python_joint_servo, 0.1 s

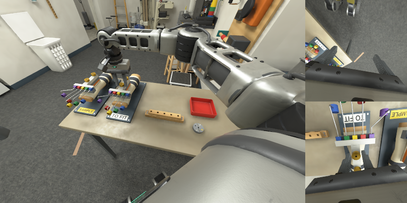R joints 92 20 -93 65 -88 89 -101, 555 -118 956, 0 0 -100, 56 83 0, 32. L joints -30 126 50 122 -56 85 -125, 334 227 1095, 0 0 -100, 0 100 0, 110. Torso joints 406. Base. Head -31 47. Camera 108 -40 1279, 59 -35 -73, -51 -86 0
right.servo_j([1.605, 0.355, -1.616, 1.135, -1.528, 1.552, -1.769])
right.gripper.move(0.032)
left.servo_j([-0.521, 2.204, 0.881, 2.131, -0.984, 1.486, -2.183])
left.gripper.move(0.110)
torso.move(0.406)
base.move(0.000, 0.000, 0.000)
head.move(-0.534, 0.824)

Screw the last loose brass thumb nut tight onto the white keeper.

right.servo_j([1.599, 0.355, -1.606, 1.134, -1.535, 1.557, -2.294])
